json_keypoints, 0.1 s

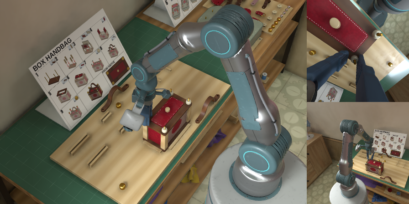R 449 98 140, -5 8 -100, -54 84 9, 26. Camera -260 774 1404, 45 -46 -76, -71 -70 0
{"arm": {"points": [454.1, 88.0, 259.5, 461.0, 78.2, 137.9, 436.1, 116.9, 142.1]}}

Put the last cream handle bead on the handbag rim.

{"arm": {"points": [452.3, 89.6, 269.2, 459.3, 80.0, 147.6, 434.4, 118.7, 151.9]}}
